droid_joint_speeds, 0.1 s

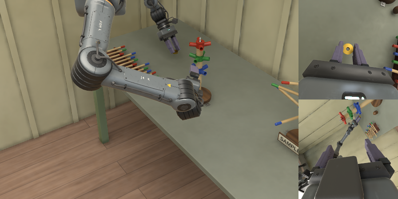R joints -35 72 7 105 -47 57 126, 308 -307 331, 11 98 -18, -33 -13 -93, 94. L joints 16 75 -82 92 2 14 -137, 309 387 68, 40 -50 -76, -78 -63 0, 30. Torso joints 538. Base. Camera 167 -1527 1156, 0 80 -59, 100 -2 -3

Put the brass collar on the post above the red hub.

[-0.02, 0.00, 0.02, 0.01, 0.00, 0.00, 0.00, 0.00, 0.35, 0.23, 0.13, 0.68, -0.62, -0.19, -0.21, 1.00, 0.000, 0.000, 0.000, 0.00]
